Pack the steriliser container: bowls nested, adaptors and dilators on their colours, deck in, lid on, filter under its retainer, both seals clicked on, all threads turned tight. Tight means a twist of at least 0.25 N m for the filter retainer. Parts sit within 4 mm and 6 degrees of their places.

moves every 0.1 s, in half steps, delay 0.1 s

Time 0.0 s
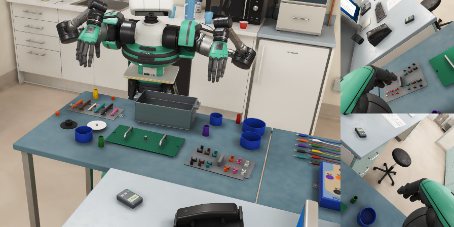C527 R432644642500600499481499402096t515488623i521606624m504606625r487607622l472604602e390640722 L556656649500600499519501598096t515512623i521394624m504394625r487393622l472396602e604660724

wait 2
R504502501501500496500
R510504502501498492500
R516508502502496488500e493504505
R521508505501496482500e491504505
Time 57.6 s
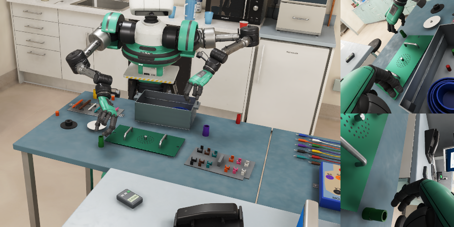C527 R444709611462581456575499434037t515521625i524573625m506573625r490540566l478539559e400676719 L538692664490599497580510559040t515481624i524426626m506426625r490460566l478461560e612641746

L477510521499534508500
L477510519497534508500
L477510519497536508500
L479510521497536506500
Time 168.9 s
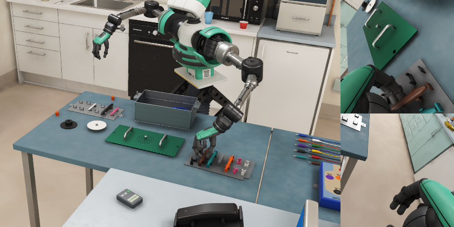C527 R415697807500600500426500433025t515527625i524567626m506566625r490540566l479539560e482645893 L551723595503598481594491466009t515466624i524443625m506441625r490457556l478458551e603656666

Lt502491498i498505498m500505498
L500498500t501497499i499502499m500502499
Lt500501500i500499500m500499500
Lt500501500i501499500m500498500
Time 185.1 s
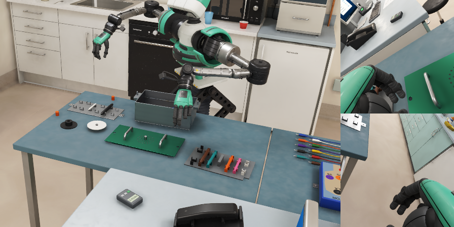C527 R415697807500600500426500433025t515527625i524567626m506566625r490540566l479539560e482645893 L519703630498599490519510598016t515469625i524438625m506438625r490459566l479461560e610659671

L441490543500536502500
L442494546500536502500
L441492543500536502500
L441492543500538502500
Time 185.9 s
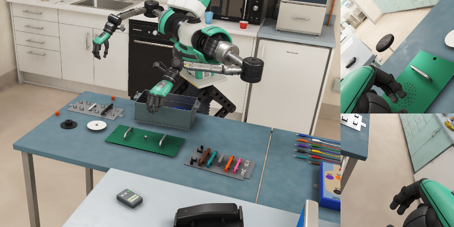C527 R415697807500600500426500433025t515527625i524567626m506566625r490540566l479539560e482644893 L494700649490599492567513573016t515469625i524438625m506438625r490459566l479461560e601654665

L441492543500538502500
L441492543500536502500
L441492543499536504500
L441492543499538504500
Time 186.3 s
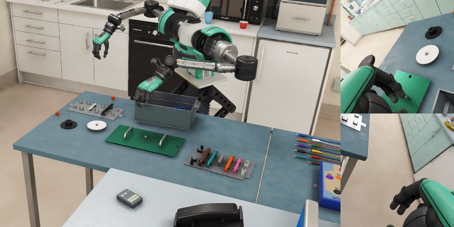C527 R415697807500600500426500433025t515527625i524567626m506566625r490540566l479539560e482644893 L481699659487599494584514552016t515469625i524438625m506438625r490459566l479461560e592651662

L441492543500538502500
L440492545500536502500
L440492545500536502500
L443492544499538504500
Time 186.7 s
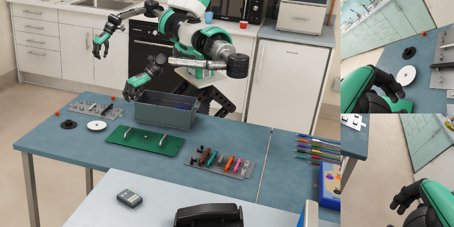C527 R415697807500600500426500433025t515527625i524567626m506566625r490540566l479539560e482644893 L468697668485599497595515527016t515469625i524438625m506438625r490459566l479461560e582648659

L443492544501538504500e449480492
L441492543502536502500
L441490543500536502500
L440492545500538502500
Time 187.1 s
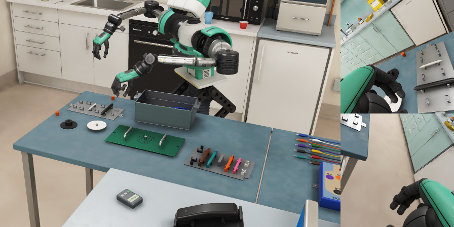C527 R415697807500600500426500433025t515527625i524567626m506566625r490540566l479539560e482645893 L455696678484599502599516500016t515469625i524438625m506438625r490459566l479461560e569644658

L440494545499538504500
L443502544499536504500
L452528537500530502500
L463558529500524502500e450518506
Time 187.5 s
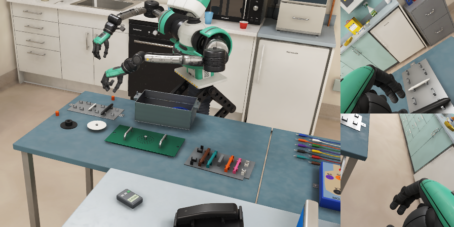C527 R415697807500600500426500433025t515527625i524567626m506566625r490540566l479539560e482645893 L443697687483598506595518475016t515469625i524438625m506438625r490459566l479461560e556644659

L479576515500514502500e467520505
L491580505500506502500
L500566500
L502548500
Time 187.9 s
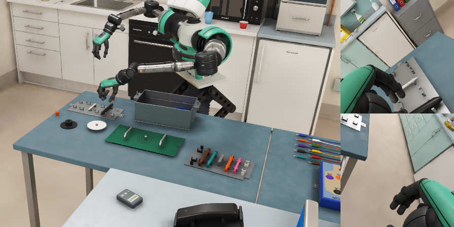C527 R415697807500600500426500433025t515527625i524567626m506566625r490540566l479539560e482645893 L440713689483598507593518468016t515469625i524438625m506438625r490459566l479461560e550649660

L500524500
hold
L500498500
hold
hold
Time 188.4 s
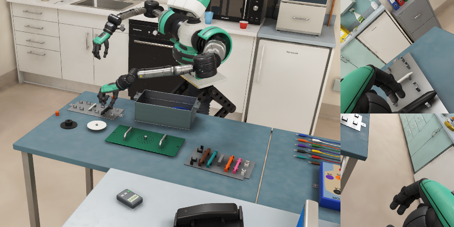C527 R415697807500600500426500433025t515527625i524567626m506566625r490540566l479539560e482645893 L440716689482598507593519469016t515469625i524438625m506438625r490459566l479461560e550650660

hold
L500514500t500504500i500496500m500496500
L500526500
L500532502500500498500
L500526500
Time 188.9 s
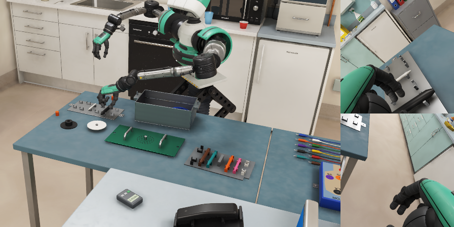C527 R415697807500600500426500433025t515527625i524567626m506566625r490540566l479539560e482645893 L440720689483598507593519469023t514472625i524434625m506434625r490459566l479461560e549652660

L502514500
L502504500
hold
hold
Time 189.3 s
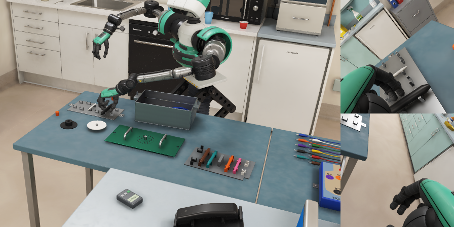C527 R415697807500600500426500433025t515527625i524567626m506566625r490540566l479539560e482645893 L440723689483598507593518469024t514473625i524434625m506434625r490459566l479461560e548653660

L500500500498500500500t501496500i500503500m500503500
Lt501493500i500505500m500505500
Li500505500m500505500
L500496500t500495500i500505500m500505500
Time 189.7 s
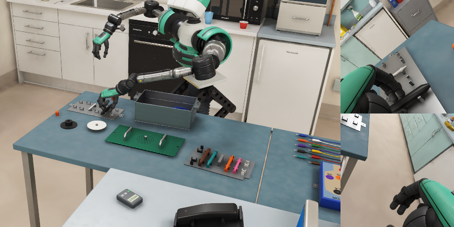C527 R415697807500600500426500433025t515527625i524567626m506566625r490540566l479539560e482645893 L440723689483598506593518468014t515467625i524438625m506438625r490459566l479461560e548653660

L500476500t500495500i500505500m500505500e500482500
L500450500t500498500i500501500m500501500e504478499
L500422500t500494498i499502499m500502499r500500499l500500499e517472497
L505406497t501489496i499503498m500504497r500500497l501500497e519470497
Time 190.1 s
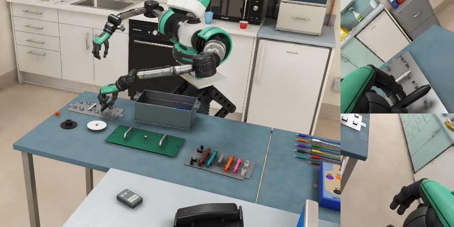C527 R415697807500600500426500433025t515527625i524567626m506566625r490540566l479539560e482645893 L440714689483598506593518468012t515467625i524440626m506440626r490459566l479461560e550649660

L521402483500500498500t501487495i499505498m500505497
L539414468501500496500r500500497l501499497
L561448449499502494500i499506498m499506498r500500497l501500497
L577478433499502494500t501489497r500500497l500500498
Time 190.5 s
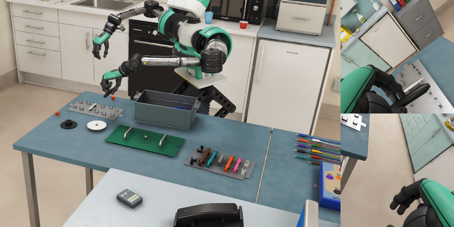C527 R415697808500600500426500433025t515527625i524567626m506566625r490540566l479539560e482645893 L448696683485599505594516468010t515465624i524440625m507440625r490459562l479461556e560645658

L584498426499502494500r500500497l500500498
L584504426499502494500
L584506426499502494500r500499497l500499498
L584506426497502493500
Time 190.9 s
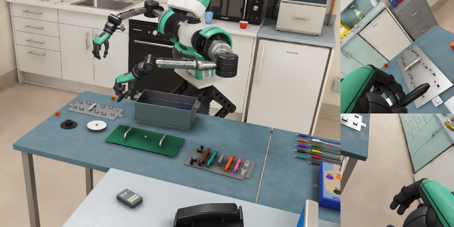C527 R415697807500600500426500433025t515527625i524567626m506566625r490540566l479539560e482645893 L466696667489599504594512467010t515466624i524440625m506440625r491459559l479460553e576648658

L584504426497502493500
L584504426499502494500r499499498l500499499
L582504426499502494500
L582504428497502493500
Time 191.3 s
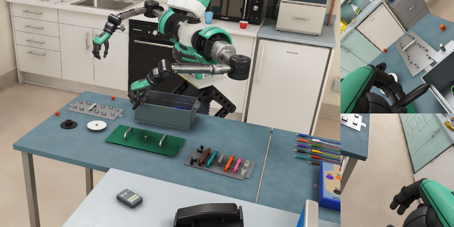C527 R415697807500600500426500433025t515527625i524567626m506566625r490540566l479539560e482645893 L484697651493600503594507466010t515466624i524440625m506440625r490458556l478459552e589651661

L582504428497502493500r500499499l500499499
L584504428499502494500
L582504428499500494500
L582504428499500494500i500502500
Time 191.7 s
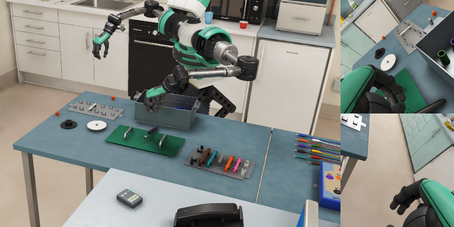C527 R415697807500600500426500433025t515527625i524567626m506566625r490540566l479539560e482645893 L502698635497600501594503465000t516456622i523445624m506445623r490457556l478458551e597652664

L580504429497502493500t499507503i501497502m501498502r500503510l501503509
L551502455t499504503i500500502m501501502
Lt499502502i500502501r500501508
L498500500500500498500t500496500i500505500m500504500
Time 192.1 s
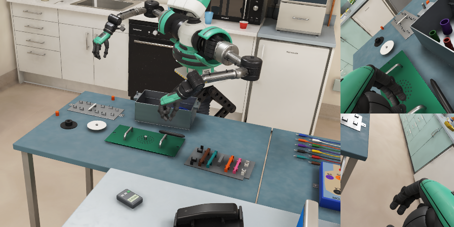C527 R415697807500600500426500433025t515527625i524567626m506566625r490540566l479539560e482645893 L513699625500600500593500464000t515460624i524444626m507446625r490460565l479461559e600652665

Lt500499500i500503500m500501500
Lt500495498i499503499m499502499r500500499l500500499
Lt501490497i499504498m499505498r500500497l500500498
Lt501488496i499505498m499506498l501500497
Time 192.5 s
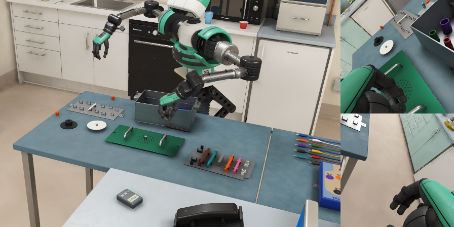C527 R415697807500600500426500433025t515527625i524567626m506566625r490540566l479539560e482645893 L513699625501600500593500464000t515457624i523448625m506448625r490460565l479461559e599652665

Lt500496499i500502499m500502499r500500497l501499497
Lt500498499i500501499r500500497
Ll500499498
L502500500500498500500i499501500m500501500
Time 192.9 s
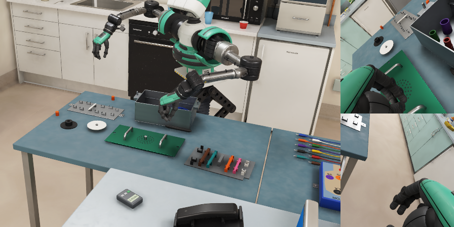C527 R415697807500600500426500433025t515527625i524567626m506566625r490540566l479539560e482645893 L513699625501600500593500464000t515457624i524447625m506448625r490460561l479460555e599652665

L503502505502492498500t500501500i500499500m500498500r500500501l500500501
L503506509503486494500t500506500i500495500m500494500r500500503
L504508513504478490500t500509500i500493500m500492500r500500504l500500503
L508510515504472488500t500508501r500499503
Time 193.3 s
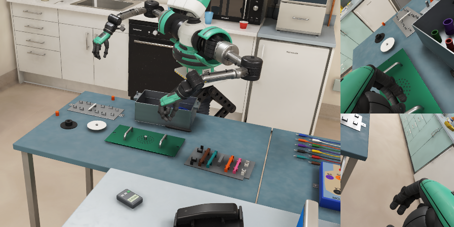C527 R415697807500600500426500433025t515527625i524567626m506566625r490540566l479539560e482645893 L513700627504600502596497474003t515462624i524443625m506443625r490460563l479460557e601652665

L507512517506468489500t500505501r500500502l500500502
L507514517506466489500r500500502
L507512517506466489500
L509512518506468489500l500501501
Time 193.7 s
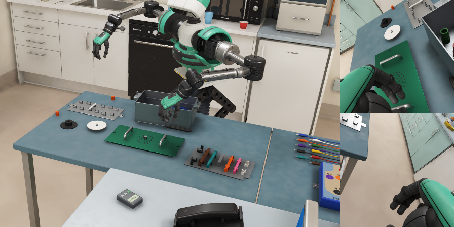C527 R415697807500600500426500433025t515527625i524567626m506566625r490540566l479539560e482645893 L515703631511599508599489498011t515466625i524440625m506440625r490460566l479460559e605653667

L509514518506466489500
L507514519506466487500
L507512519506466487500
L509512518504466486500
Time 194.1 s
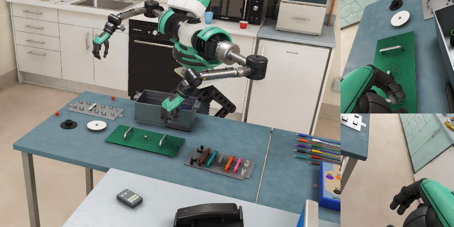C527 R415697807500600500426500433025t515527625i524567626m506566625r490540566l479539560e482645893 L517706635517597516596480521012t515467625i524440625m506440625r490460566l478461560e607652669

L509512518504468488500
L507514517506468489500
L507514517506466487500
L509514518506466487500
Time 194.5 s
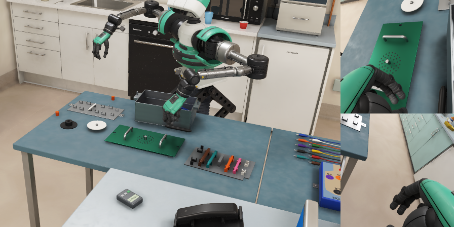C527 R415697807500600500426500433025t515527625i524567626m506566625r490540566l479539560e482645893 L519709639520595524585470543012t515467625i524440625m506440625r490460566l478461560e608652670

L509514520506466489500
L509512518506466489500
L509512518506466487500
L507512517506468487500
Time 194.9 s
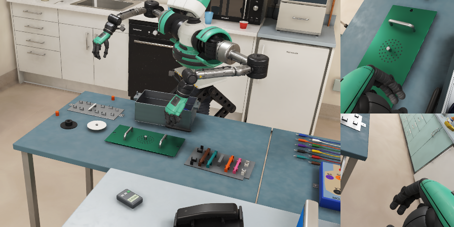C527 R415697807500600500426500433025t515527625i524567626m506566625r490540566l479539560e482645893 L521711644521592534569461561012t515467625i524440625m506440625r490460566l478461560e608651670

L507514517506468489500e498504498
L509514518506466489500e496508497
L509512518506466487500
L509512518506468487500
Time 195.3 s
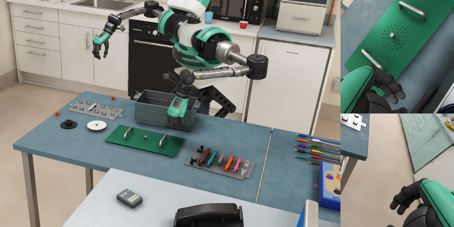C527 R415697807500600500426500433025t515527625i524567626m506566625r490540566l479539560e482645893 L523714648520588543548453574012t515467625i524440625m506440625r490460566l478461560e607652669

L509512518506470489500
L508510515504474490500
L506508511503480492500
L505506509503486494500
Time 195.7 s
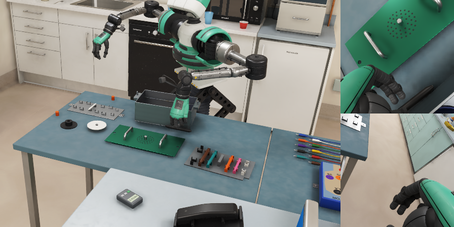C527 R415697807500600500426500433025t515527625i524567626m506566625r490540566l479539560e482645893 L525716651517585550530448580012t515467625i524440625m506440625r490460566l478461560e607652669

hold
hold
hold
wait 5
L500504500
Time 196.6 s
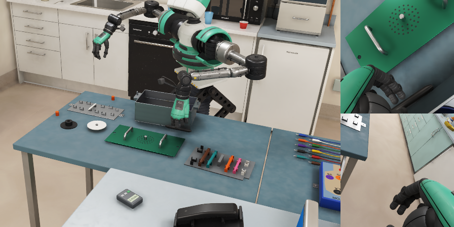C527 R415697807500600500426500433025t515527625i524567626m506566625r490540566l479539560e482645893 L525717652516585551527447580011t515466625i524440625m506440625r490460566l478461560e606652669

L500510500
L500512500
L500510500
L500510500
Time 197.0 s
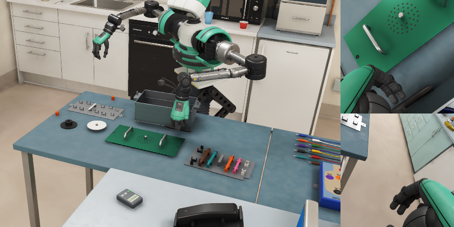C527 R415697807500600500426500433025t515527625i524567626m506566625r490540566l479539560e482645893 L525719652516585551527447580011t515466625i524440625m506440625r490460566l478461560e606652668

L500512500498500500500
L500512500
L500510500
L500508500
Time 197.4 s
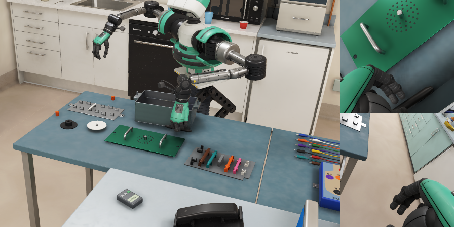C527 R415697807500600500426500433025t515527625i524567626m506566625r490540566l479539560e482645893 L525721652516585550527447581011t515466625i524440625m506440625r490460566l478461560e606652668

L500508500
L500510500
L500510500
L500508500
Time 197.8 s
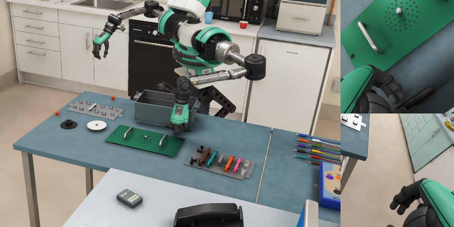C527 R415697807500600500426500433025t515527625i524567626m506566625r490540566l479539560e482645893 L525724652516585550527447581011t515466625i524440625m506440625r490460566l478461560e605652668

hold
hold
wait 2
Lm501499501
hold
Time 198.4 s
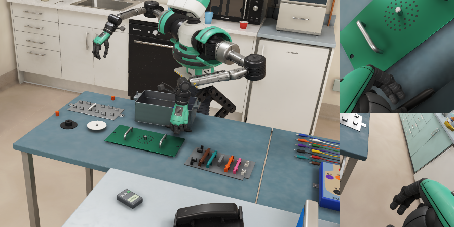C527 R415697807500600500426500433025t515527625i524567626m506566625r490540566l479539560e482645893 L525724652516585550527447581011t515466625i523440625m506440625r490460566l478461560e605652668

hold
hold
L498500500500498500500t500501499
L496500497
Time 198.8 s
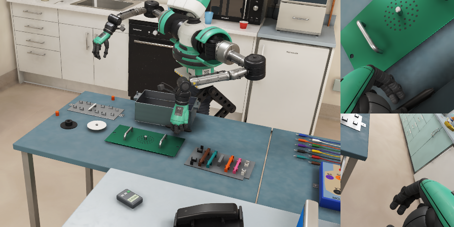C527 R415697807500600500426500433025t515527625i524567626m506566625r490540566l479539560e482645893 L525724652516585550527447581011t515467624i524440625m507440625r490460566l478461560e605652668

L497500495m500499500
L497500493
L497500493t500499500
L499500494m499499500
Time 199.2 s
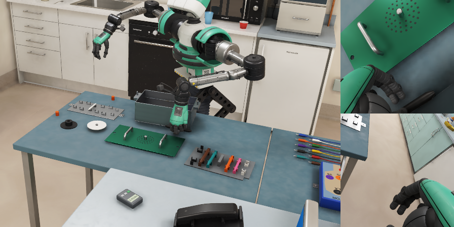C527 R415697807500600500426500433025t515527625i524567626m506566625r490540566l479539560e482645893 L524724651516585550526447581012t515467624i523440625m507440625r490460566l478461560e604652667

L499500494
L499500494
L499502494t500500501
L499502494
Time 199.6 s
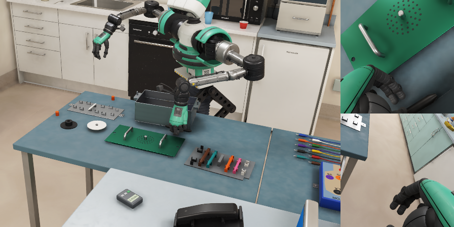C527 R415697807500600500426500433025t515527625i524567626m506566625r490540566l479539560e482645893 L524724649516585550526447581011t515466624i523440625m506440625r490460566l478461560e604652667

L499502496502500500500
L497500495m501498501
L499498496
L500494498
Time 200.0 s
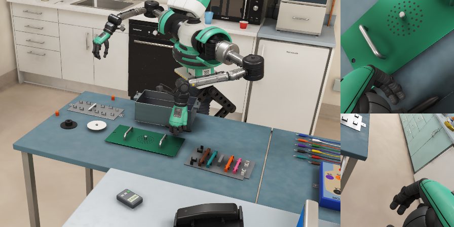C527 R415697807500600500426500433025t515527625i524567626m506566625r490540566l479539560e482645893 L523724648516585551526447580011t515466625i523440625m506440625r490460566l478461560e603652667

L500488500m500498501
L500482500
L500476500m500501500
L500476500
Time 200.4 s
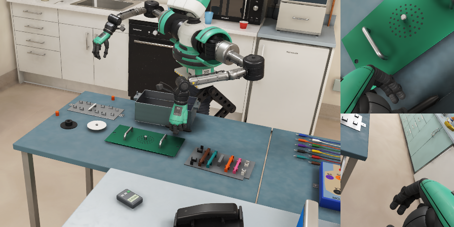C527 R415697807500600500426500433025t515527625i524567626m506566625r490540566l479539560e482645893 L523721648516585551526447581012t515467625i523440625m506439626r490460566l478461560e604652667

L500486500
hold
hold
L500478500t500502500i500498501m500498500
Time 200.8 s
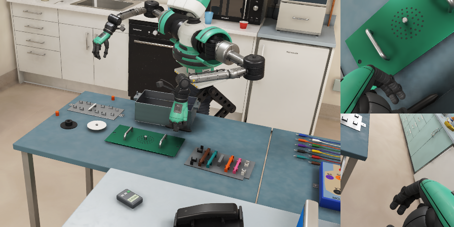C527 R415697807500600500426500433025t515527625i524567626m506566625r490540566l479539560e482645893 L523719648516585551526447580011t515467625i523440625m507440626r490460566l478461560e604652667

L502454500t500506500i500494501m500494500
L504430503497502504500i500494500
L506418503497504508500
L512432504493508517500
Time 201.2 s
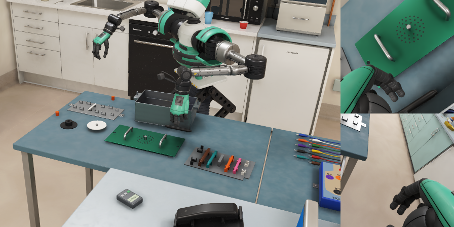C527 R415697807500600500426500433025t515527625i524567626m506566625r490540566l479539560e482645893 L524706648514586549529449581023t515472625i524434625m507434626r490460566l478461560e607651669

L519458505490512525500
L522478503488514528500e563506548
L522488503487514530500e562510554
L522492503487514530500e558512558
